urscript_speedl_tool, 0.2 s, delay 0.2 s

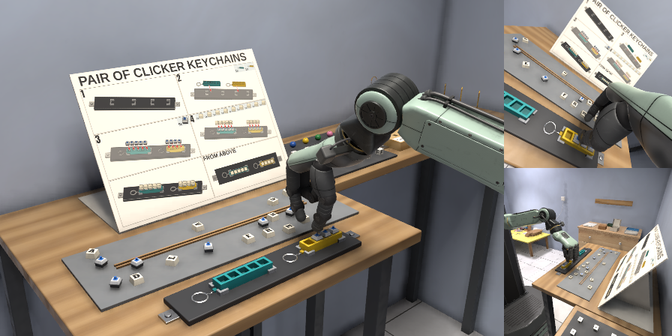R 95 430 835, -2 100 4, -57 -4 82, 10, tips 19 36 148, 21 77 150, 8 52 89, -13 48 80. Base. Camera 486, 0 38 93, 100 0 0

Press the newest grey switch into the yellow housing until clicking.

speedl(in_tool([-0.015, 0.049, -0.009, 0.06, -0.02, 0.64]), a=5)
rq_move(234)
set_thumb([0.000, 0.000, 0.000])
set_index([0.000, 0.000, 0.000])
set_middle([0.000, 0.000, 0.000])
set_ring([0.000, 0.000, 0.000])
set_base([0.000, 0.000, 0.00])
